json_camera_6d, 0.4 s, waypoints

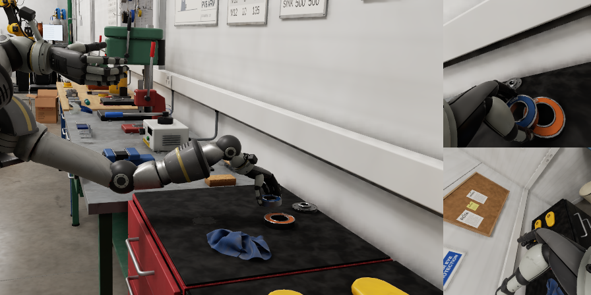R -215 -183 950, 82 -23 52, 56 50 -66, 81, tips 13 -10 103, 18 89 104, 3 90 105, -11 90 102, -24 88 86. L 140 152 1429, 24 97 0, -73 18 -66, 64, tips 13 -4 104, 18 -80 105, 3 -81 105, -11 -78 102, -23 -75 91. Camera 525, 4 -97 -22
{"right": {"position": [-0.215, -0.183, 0.950], "rotation": [0.107, -0.835, -0.540, 0.555, 0.500, -0.664], "gripper": 0.081, "thumb": [0.013, -0.010, 0.103], "index": [0.018, 0.089, 0.104], "middle": [0.003, 0.090, 0.105], "ring": [-0.011, 0.090, 0.102], "little": [-0.024, 0.088, 0.086]}, "left": {"position": [0.140, 0.152, 1.429], "rotation": [0.645, -0.161, -0.747, -0.725, 0.180, -0.665], "gripper": 0.064, "thumb": [0.013, -0.004, 0.104], "index": [0.018, -0.080, 0.105], "middle": [0.003, -0.081, 0.105], "ring": [-0.011, -0.078, 0.102], "little": [-0.023, -0.075, 0.091]}}

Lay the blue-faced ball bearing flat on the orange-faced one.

{"right": {"position": [-0.216, -0.183, 0.950], "rotation": [0.107, -0.835, -0.540, 0.555, 0.500, -0.664], "gripper": 0.081, "thumb": [0.013, -0.010, 0.103], "index": [0.018, 0.089, 0.104], "middle": [0.003, 0.090, 0.105], "ring": [-0.011, 0.090, 0.102], "little": [-0.024, 0.088, 0.086]}, "left": {"position": [0.155, 0.162, 1.415], "rotation": [0.645, -0.161, -0.747, -0.725, 0.180, -0.665], "gripper": 0.050, "thumb": [0.014, -0.033, 0.100], "index": [0.017, -0.062, 0.105], "middle": [0.003, -0.071, 0.105], "ring": [-0.011, -0.075, 0.102], "little": [-0.024, -0.076, 0.091]}}
